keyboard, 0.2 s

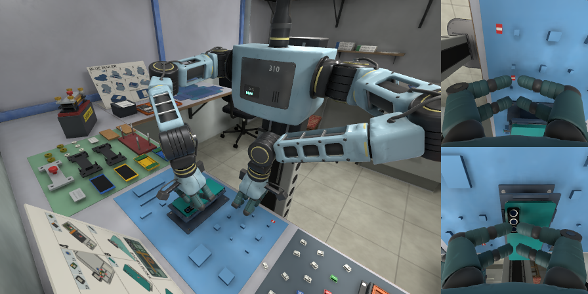R -70 441 422, 12 98 14, -74 0 67, 5, tips 19 -11 109, 19 10 109, -19 10 109, -19 -10 109. L 86 474 435, -11 99 8, -61 0 -79, 6, tips 19 11 109, 19 -11 109, -19 -11 109, -19 11 109. Base. Camera 506, 0 52 86, 100 0 0

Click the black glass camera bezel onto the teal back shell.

R> d1 f6 w1 k3 j2 x1 L> x1
